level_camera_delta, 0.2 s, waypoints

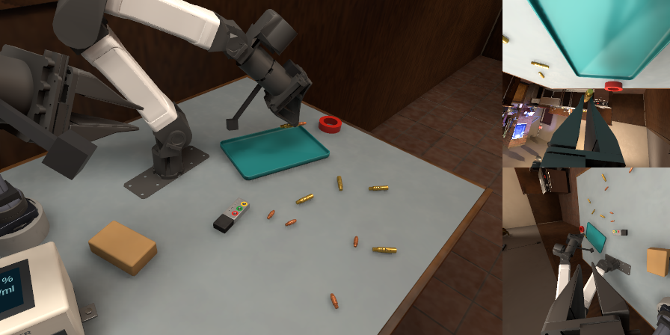R -116 202 333, 54 51 67, -23 86 -46, 19. L 116 435 725, 73 67 14, -17 -2 98, 9. Camera 527, 3 62 78, 100 -5 0

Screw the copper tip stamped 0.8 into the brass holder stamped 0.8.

L486518532496478508495
